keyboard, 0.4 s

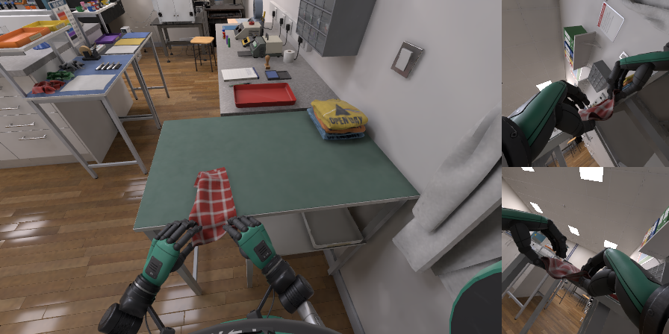R -57 518 259, -62 41 66, -29 -91 30, 0, tips 16 43 123, 22 55 125, 4 54 124, -13 49 122, -28 51 109. L -145 515 239, 46 40 79, -21 92 -34, 30, tips 15 -23 125, 21 -69 125, 4 -69 125, -13 -67 122, -27 -69 109. Base. Head -8 45. Camera 1423, 0 72 69, 100 0 0

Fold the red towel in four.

L> a1 r2 s1 x16 thumb 1 -11 -2 index 0 6 -1 middle 0 4 -1 ring 0 5 0 little 0 5 0
